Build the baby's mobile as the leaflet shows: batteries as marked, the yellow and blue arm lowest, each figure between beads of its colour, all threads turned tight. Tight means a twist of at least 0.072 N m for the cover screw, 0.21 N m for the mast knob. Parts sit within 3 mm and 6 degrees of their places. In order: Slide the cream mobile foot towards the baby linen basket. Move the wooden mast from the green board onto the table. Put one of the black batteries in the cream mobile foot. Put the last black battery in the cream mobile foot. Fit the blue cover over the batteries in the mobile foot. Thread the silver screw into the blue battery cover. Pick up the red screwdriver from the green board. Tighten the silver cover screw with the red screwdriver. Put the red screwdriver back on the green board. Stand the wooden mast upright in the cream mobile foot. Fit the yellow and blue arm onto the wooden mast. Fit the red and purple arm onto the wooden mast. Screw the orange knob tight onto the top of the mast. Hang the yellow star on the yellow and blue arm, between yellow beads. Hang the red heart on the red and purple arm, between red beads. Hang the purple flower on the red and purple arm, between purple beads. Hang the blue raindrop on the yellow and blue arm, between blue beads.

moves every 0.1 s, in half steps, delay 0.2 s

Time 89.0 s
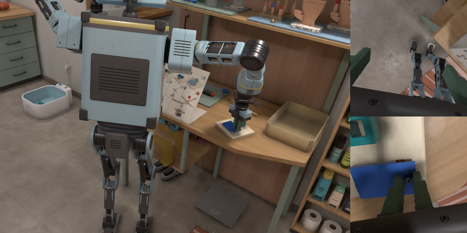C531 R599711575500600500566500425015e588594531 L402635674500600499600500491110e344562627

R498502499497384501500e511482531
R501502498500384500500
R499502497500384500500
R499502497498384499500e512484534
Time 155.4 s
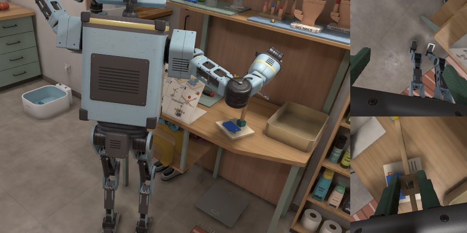C531 R608658597477588541587500549027e576628515 L402635674500600499600500491110e344562627

R502522501
R500524500
R500522500
R498516499498500499500
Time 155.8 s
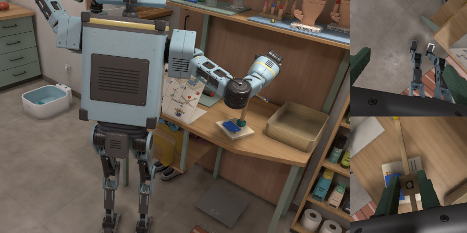C531 R608662597477588541587500549027e575629515 L402635674500600499600500491110e344562627

R501512498
hold
hold
R500506500
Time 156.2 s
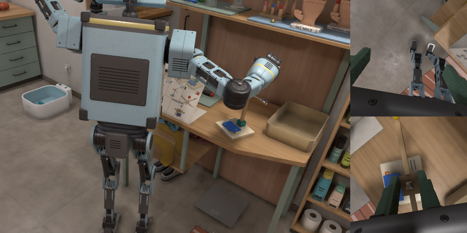C531 R608664597477588541587500549027e575629514 L402635674500600499600500491110e344562627

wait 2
R500506500500502500515 L500490481
R501504498e499508502 L498478458
R501502498 L495464433
R502492497 L494458419
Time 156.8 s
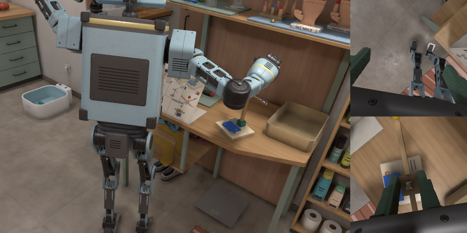C531 R608664597478588541587500549028e575629514 L402635673500600499600500491110e344562626

R503480492 L495464426
R505468489 L495476447
R509458486 L497488475
R510454485e503486499 L500496493
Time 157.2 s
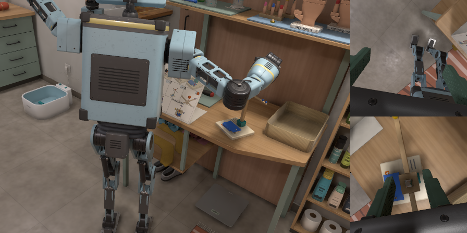C531 R609663596478588541588500548042e575630514 L401627658500600500600500491110e337561615

R509462486e505492503
R506474490
R503488495
R501496498
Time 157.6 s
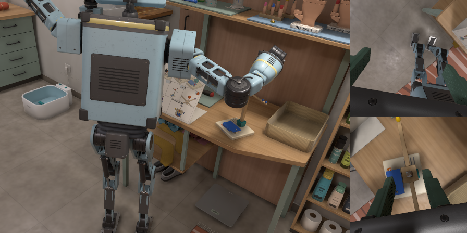C531 R611654593478588541588500548042e575627514 L400625654500600500600500491110e336562612

hold
hold
hold
B500500496
B499500488
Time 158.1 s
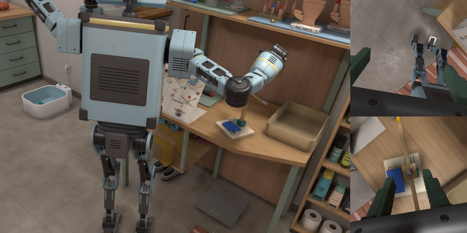C531 R611652592478588541588500548042e575626514 L400625654500600500600500491110e336562612

B499500480
B498500472
B498500464
B498500456
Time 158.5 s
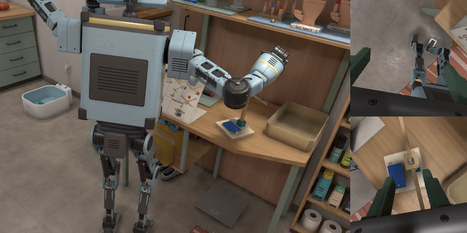C531 R612652584480588542590500543042e572626507 L405625657500600500599500486110e339562618

B497500449
B497500442
B497500437
B496500432
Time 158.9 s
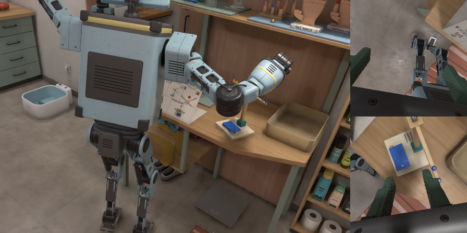C531 R611652559487588545596500529042e560626490 L417625663499600500596500471110e346562635

B496500427
B496500424
B495500420
B495500418
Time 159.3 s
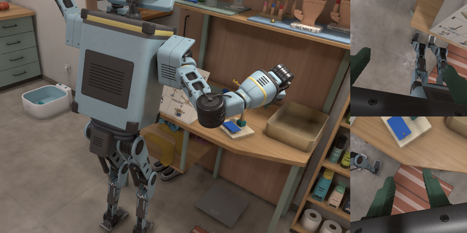C531 R606652530495588547599500511042e545626474 L434625667499600500589500454110e357562651

B495500418
B496500417
B496500417
B496500419
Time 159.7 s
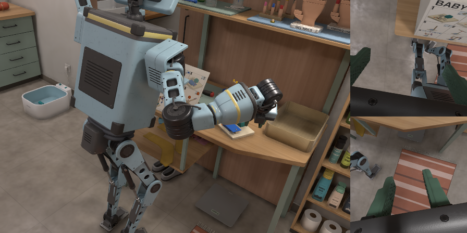C531 R587652488508588546599500483042e510626449 L460625668499600500572500431110e385562675

B495500421
B495500424
B496500427
B497500432
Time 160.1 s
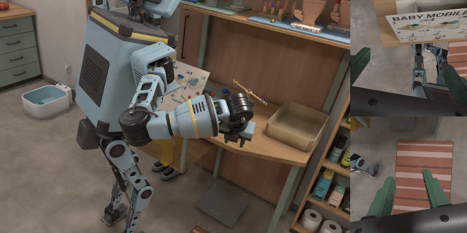C531 R562652458519588543592500460042e478626439 L482625663499600500554500416110e410562688

B497500437
B497500444
B497500451
B497500457
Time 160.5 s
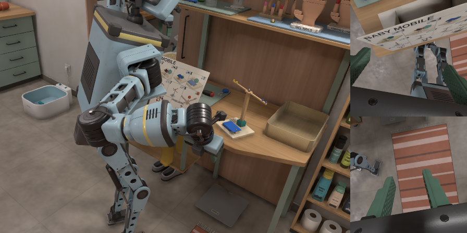C531 R538652439527588538582500443042e452626436 L499625656499600500537500407110e433562694

B498500464
B499500472
B499500481
B499500489
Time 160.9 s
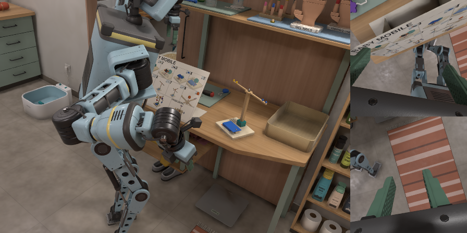C531 R523652431531588535576500435042e439626437 L507625650499600500527500404110e444562695

hold
hold
hold
hold
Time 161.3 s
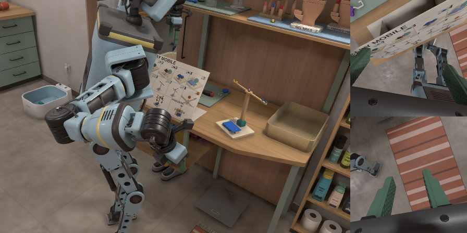C531 R519652429532588534574500433042e433626437 L509625648499600500524500403110e448562695

hold
L509504501499488502460
L521510504497474501460
L533520511495456497460
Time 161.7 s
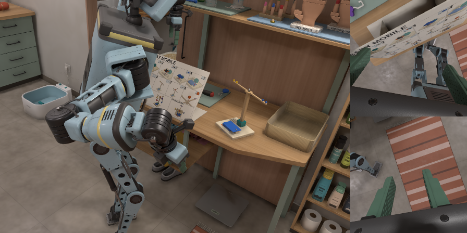C531 R519652429532588534574500433042e433626437 L509625649499600500528500404109e449561695

L543528522494440491460
L542540538497432479461
L536550556498434466500
L526558571495442455500
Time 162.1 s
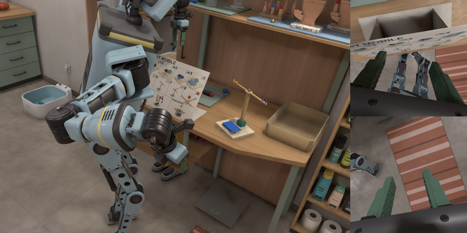C531 R520652429531588534574500433042e433626437 L517630652504600497558495419059e451561694

L519560578493450448500
L512550564490464456500
L505534545490476470500e442592537
L503526537491482478500e447580524
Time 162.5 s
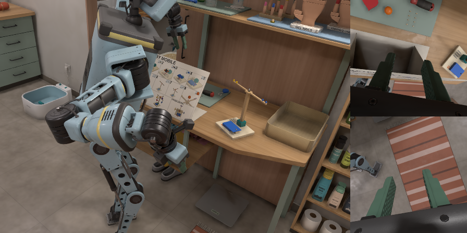C531 R519652429532588535574500433042e433626437 L522642666537593500580468449041e439572702

L503524533491486480500e453556511
L501526532490486482500e455514496
L501530540484482480500e457470478
L499538554474476477500e459456472
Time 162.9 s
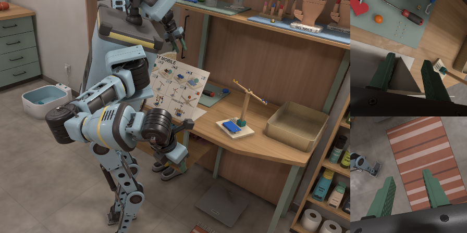C531 R519652429532588535574500433042e433626437 L523648674552585498579451463041e427590708

L499542566468472475500e464474478
L498546567463472479500e475500491
L499546566460474484500e481530504
L500542564459474486500e482546510
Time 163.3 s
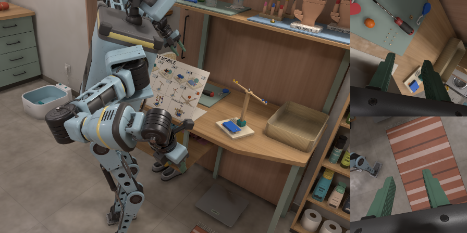C531 R519652429531588535574500433042e433626437 L523657688568573491573432494041e417585704

L503544563460476489500e484564514
L504546561461478494500
L506542558462480497500
L510550563460482501500
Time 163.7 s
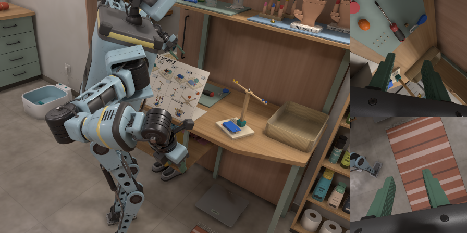C531 R519652429532588534574500433042e433626437 L524666702575564484565430528041e414598706

L517560574456482506500
L522568582455482512500
L524568581459484517500
L525560570468486518500
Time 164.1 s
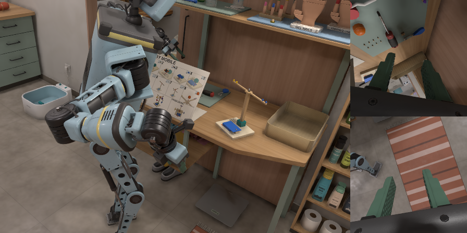C531 R519652429532588535574500433042e433626437 L527677715576560476562443554041e417609709

L517544551479490515500
L509526531488494511500
hold
hold
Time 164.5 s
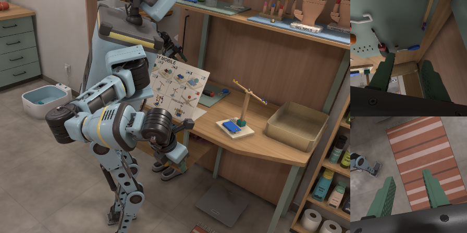C531 R520652429531588534574500433042e433626437 L532689729571563468563465569041e433619713

hold
hold
L491496511507496504500
L476492523515492510500
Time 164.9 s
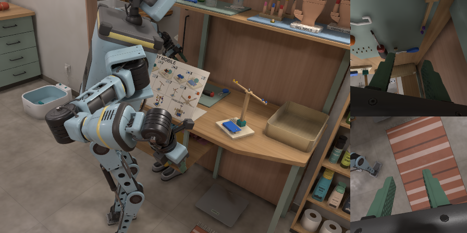C531 R519652429532588534574500433042e433626437 L532689729570563468563465570041e433619713

L457484539526486514500
L442478551535480520500
L435474558540476523500
L436474557540476523500
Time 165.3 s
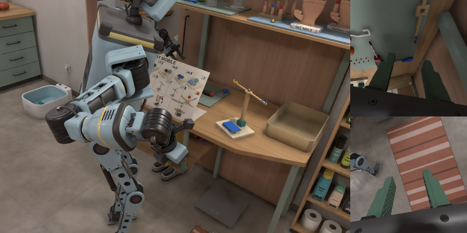C531 R519652429532588534574500433042e433626437 L524686737566574487560459569041e425614712

L451478545532482517500
L468484532520488513500
L485494516
L494500506503498502500
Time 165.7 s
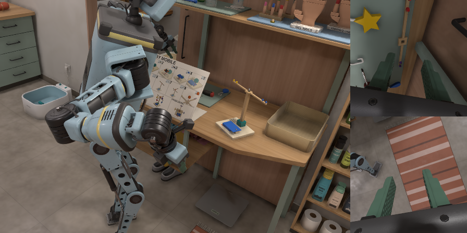C531 R519652429532588534574500433042e433626437 L514681746556582512556451566041e418608709

L499502502
L500500500
L503500499497500501523
L510508495493500503500
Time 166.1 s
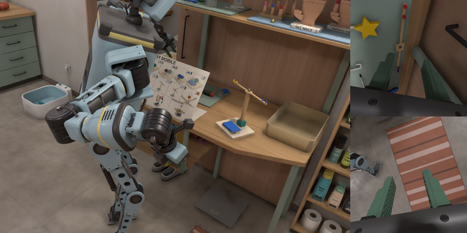C531 R519652429532588534574500433042e433626437 L513681747554582516556450566041e418607709

L522520488488500504500
L539534480479498508500
L555546473469498511500
L563552467464498513500
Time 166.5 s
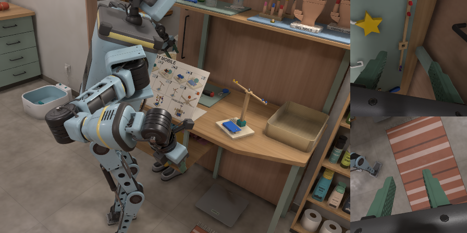C531 R519652429532588534574500433042e433626437 L516684745552585510557456569064e420609710

L567554464463498514500
L565552465463496514500
L559546466466496512500
L546534475476498508500
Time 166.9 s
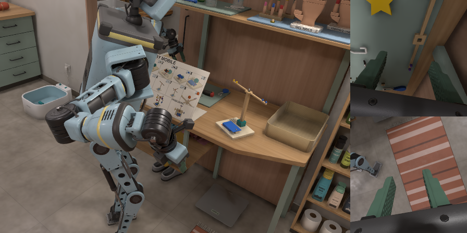C531 R519652429531588534574500433042e433626437 L530695738543589487559483579064e437621713

L530522483482500505500e554520494
L513510491
hold
hold
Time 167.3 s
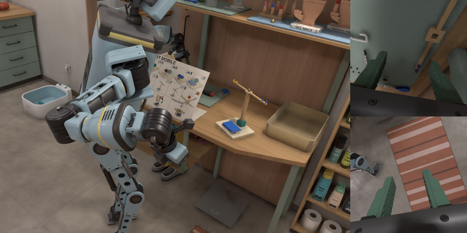C531 R520652429532588534574500433042e433626437 L538701733538588472559500581064e454630712

hold
L503508507
L509516513
L512526519
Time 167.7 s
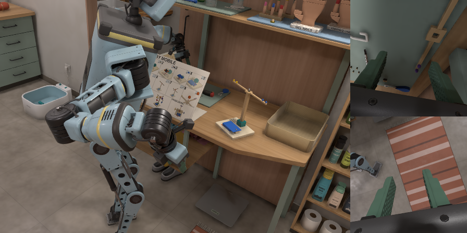C531 R519652429532588534574500433042e433626437 L538702734538588472559500581064e454630712

L513532525
L513538520
L509538515
L505536508
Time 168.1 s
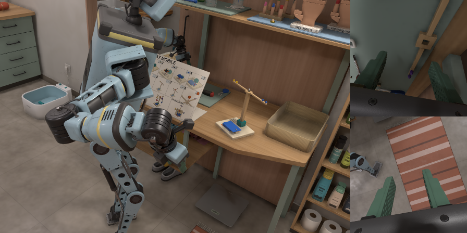C531 R519652429532588534574500433042e433626437 L541707738538588472559500581064e460633710

L501530503
L500522500
L500516500
hold
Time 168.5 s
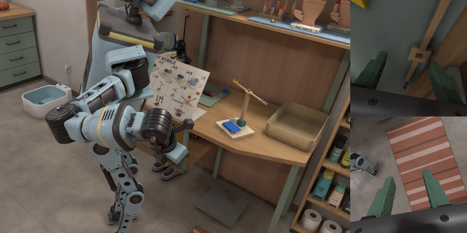C531 R519652429532588534574500433042e433626437 L542715739538588472559500581064e467639707

hold
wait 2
L500498500
hold
L499498502500500500493
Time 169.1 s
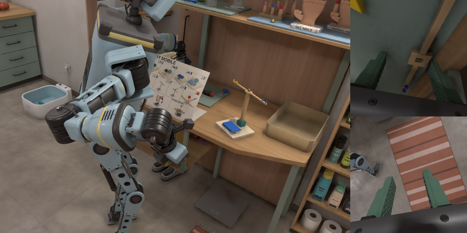C531 R519652429532588534574500433042e433626437 L542716739538588472559500581064e467639707

hold
L500500500500500500493
L500500500500500500493
hold
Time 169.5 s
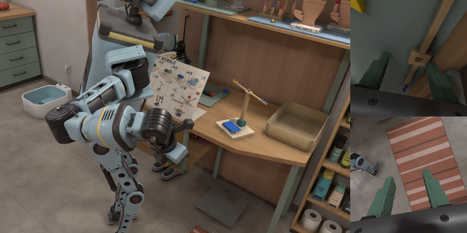C531 R519652429532588534574500433042e433626437 L542716739538588472559500581057e467639707

L500500500500500500493
hold
L500500500500500500493
hold
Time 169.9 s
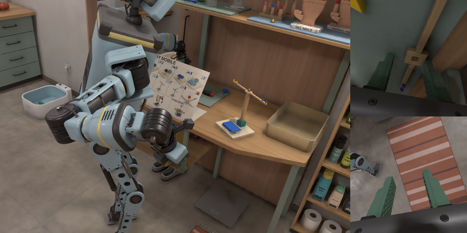C531 R519652429532588534574500433042e433626437 L542716739538588472559500581043e467639707

L500500500500500500493
hold
L500500500500500500493
hold
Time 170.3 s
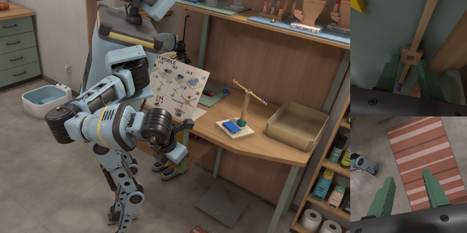C531 R519652429532588534574500433042e433626437 L542716739538588472559500581029e467639707

hold
hold
L500494500500498500493
L500484500
L501466498
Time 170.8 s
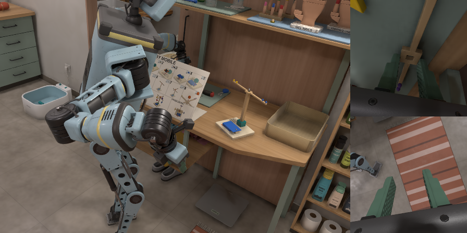C531 R519652429532588534574500433042e433626437 L542716739538588472559500581027e467639707

L505452492500498500500
L516454475502492501500
L529466450501484503500
L544484426501476503500
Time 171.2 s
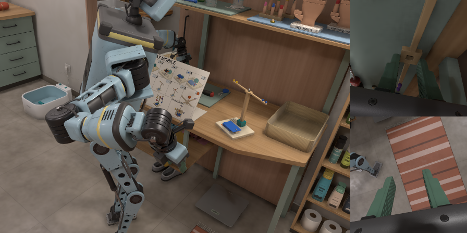C531 R519652429532588534574500433042e433626437 L543707737539589474556499583027e461634710

L558494411501470503500
L567496405500470504500
L574488405497470505500
L576480409495470504500
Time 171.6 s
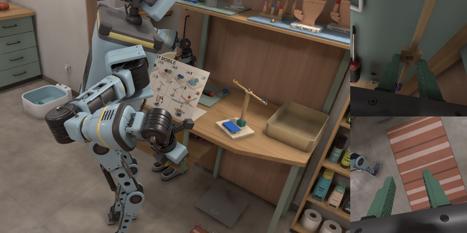C531 R519652429532588534574500433042e433626437 L555704719541590483539500592027e461632710

L577474411496470502500
L578468414500470500500
L577464416501468498500e566490478
L575456418502462497500
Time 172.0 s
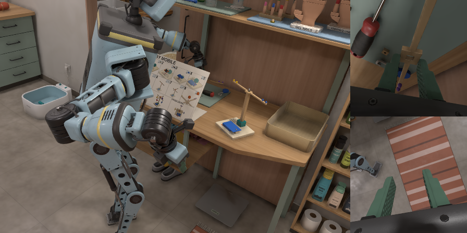C531 R519652429531588534574500433042e433626437 L571699699542590490518503598027e473632707

L572450420506458494500
L564446417509452489500
L558440419512448484500
L550430420512446481500
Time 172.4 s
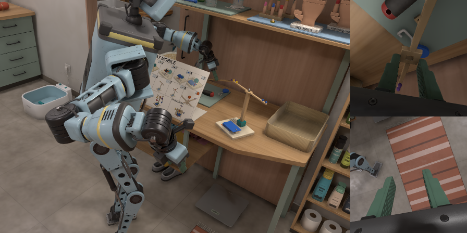C531 R519652429531588534574500433042e433626437 L585690684546589504492500600027e484630702

L542424422512446477500
L530418422512446474500
L520414420508450472500
L510410421505456473500e560472438
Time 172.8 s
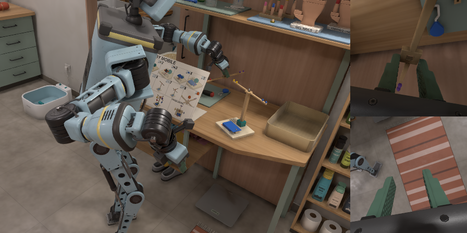C531 R519652429531588534574500433042e433626437 L594675666552580531454495589027e499628692

L502412418503462473500
L500422410499472478500e550458435
L501436401494482487500e546440434
L502452392492496497500e541442431
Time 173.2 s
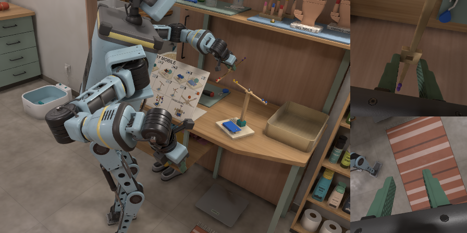C531 R519652429531588534574500433042e433626437 L596656648554568549429505570027e512623679

L504474384490508508500e536466428
L509494380489518517500
L514512376487528525500
L516526380485534531500
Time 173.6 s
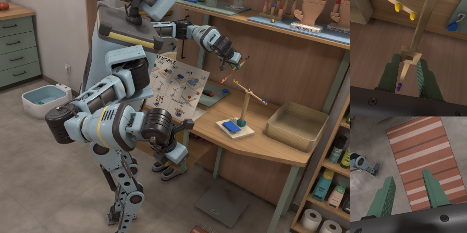C531 R519652429531588534574500433042e433626437 L597647621553573544430508571027e523612660

L516532392487536532500
L513528419490530527500
L510520447494522517500
L504510474
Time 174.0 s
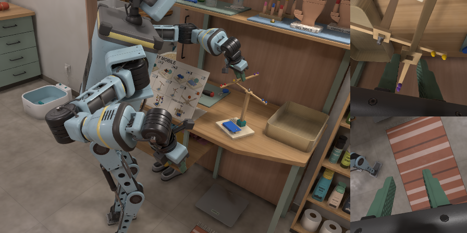C531 R519652429531588534574500433042e433626437 L600653599543586526448501585027e527613643

L502504494499504502500
hold
hold
L504502493
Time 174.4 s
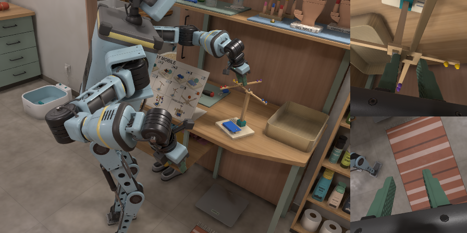C531 R519652429532588534574500433042e433626437 L601655596541588522452500588027e528614641

L513504487
L523506486
L531506489
L534506498
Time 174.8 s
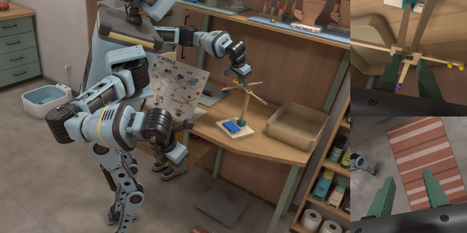C531 R519652429532588534574500433042e433626437 L603655594541588522452500588027e528614639

L533504507
L527504510
L518502509
hold
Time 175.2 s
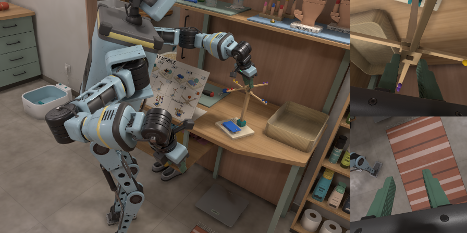C531 R519652429532588534574500433042e433626437 L610656594541588523452500588027e528614631

L502500501
hold
hold
hold
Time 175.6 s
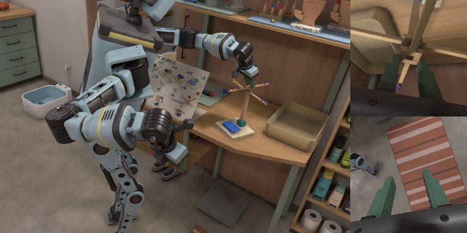C531 R519652429532588534574500433042e433626437 L611657594541588522452500588027e528614630

L502500501
hold
L502502501
hold
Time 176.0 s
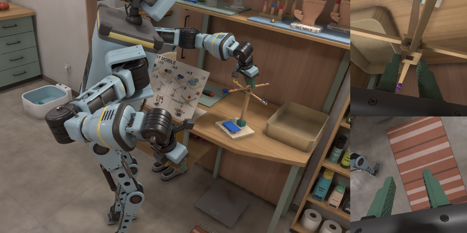C531 R519652429532588534574500433042e433626437 L612657595541588522452500588027e528614630

L502502501
L501504498
L500508500
L500510500
